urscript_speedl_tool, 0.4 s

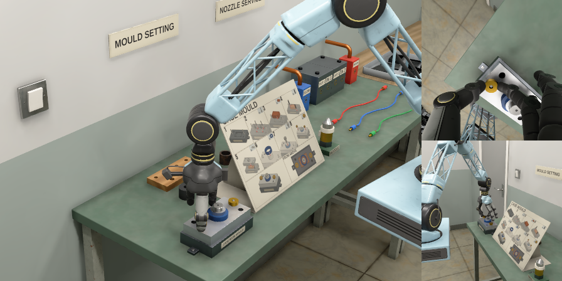R -4 933 1387, 0 100 -1, -1 1 100, 22, tips 0 -25 175, 30 95 176, 0 21 177, -30 94 176. Base. Camera 1023, 1 45 89, 100 -2 0

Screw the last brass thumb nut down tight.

speedl(in_tool([-0.001, 0.001, -0.010, 0.00, 0.00, -0.28]), a=5)
rq_move(214)
set_thumb([0.000, -0.037, 0.012])
set_index([0.000, 0.000, 0.000])
set_middle([0.000, 0.054, 0.021])
set_ring([0.000, 0.000, 0.000])
set_base([0.000, 0.000, 0.000])
